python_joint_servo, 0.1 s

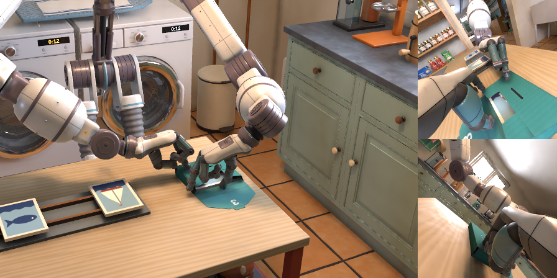R joints 92 38 -118 96 43 25 13, 627 60 41, 24 62 -75, 1 77 64, 0, tips 29 54 100, 26 59 153, 8 54 93. L joints 57 23 -33 73 79 -89 -68, 717 102 24, -9 -9 -99, 7 99 -10, 44, tips 17 -24 152, 19 -121 154, 9 -54 83. Torso joints 522. Base. Camera 2025 -500 937, -80 36 -47, 39 92 4
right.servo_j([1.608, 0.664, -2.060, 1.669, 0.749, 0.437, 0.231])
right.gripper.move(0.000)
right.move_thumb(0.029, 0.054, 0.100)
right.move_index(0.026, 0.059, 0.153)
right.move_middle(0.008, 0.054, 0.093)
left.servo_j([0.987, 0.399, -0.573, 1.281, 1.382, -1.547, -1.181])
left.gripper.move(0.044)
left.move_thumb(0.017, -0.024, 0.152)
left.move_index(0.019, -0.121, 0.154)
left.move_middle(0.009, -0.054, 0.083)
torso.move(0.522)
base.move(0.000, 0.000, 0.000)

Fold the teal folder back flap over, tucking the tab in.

right.move_thumb(0.030, 0.055, 0.099)
right.move_index(0.025, 0.062, 0.153)
left.servo_j([0.985, 0.402, -0.573, 1.303, 1.361, -1.532, -1.124])
left.gripper.move(0.034)
left.move_thumb(0.022, -0.033, 0.153)
